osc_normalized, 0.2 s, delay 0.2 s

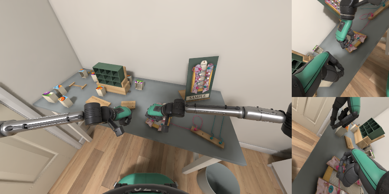R 431 -42 19, 12 -1 -99, 48 88 5, 0, tips 18 40 104, 20 52 106, 6 44 66, -10 42 58, -22 42 52. L 376 100 72, 0 0 -100, -79 61 0, 0, tips 14 -41 123, 18 -52 126, 6 -44 68, -10 -42 60, -22 -40 54. Base. Head 0 41. Camera 120 0 538, 69 0 -72, 0 -100 0

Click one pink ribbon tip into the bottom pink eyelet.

[0.001, -0.001, 0.006, 0.000, 0.000, 0.000, 0.80, 0.000, 0.000, 0.000, 0.000, 0.000, 0.000, 0.000, 0.000, 0.000, 0.000, 0.002, 0.011, 0.000, 0.000, 0.000, 0.000, 0.000, 0.000, 0.000, 0.000, 0.000, 1.00, 0.000, 0.000, 0.000, 0.000, 0.000, 0.000, 0.000, 0.000, 0.000, 0.000, 0.000, 0.000, 0.000, 0.000, 0.000, 0.000, 0.000, 0.000, 0.000, 0.000]
